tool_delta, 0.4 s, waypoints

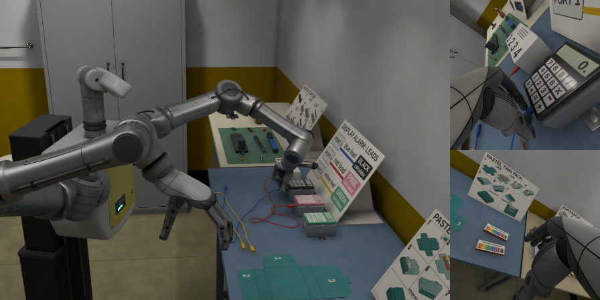R -52 508 843, 0 100 0, 99 0 -15, 104, tips 9 -10 133, 25 112 135, 6 113 135, -11 113 131. L 234 855 1777, -20 98 -2, 11 1 -99, 2, tips 18 -38 122, 19 -63 123, 7 -49 68, -11 -47 60. Base. Camera 886, 1 36 93, 100 -1 0

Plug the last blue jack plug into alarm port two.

R500500500t500500500i500500500m500500500r500500500 L490500502500500500508t499505500i499495500m500502510r500503509 B500500500
